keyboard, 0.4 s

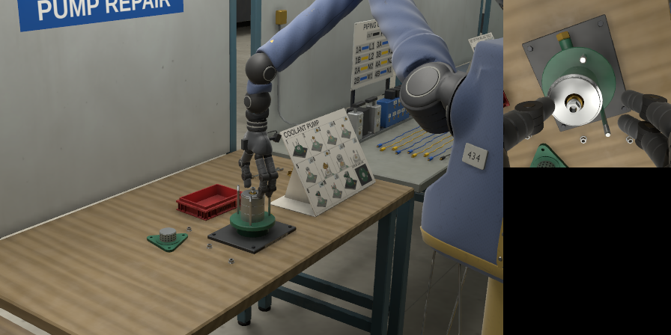R 18 720 1945, -1 100 0, 52 0 -86, 73, tips 0 -48 177, 15 47 178, -15 47 178. Base. Camera 883, 0 32 95, 100 -1 0

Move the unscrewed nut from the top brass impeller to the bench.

> a2 w11 x34 thumb 0 16 -19 index 0 -19 -18 middle 0 -21 -18
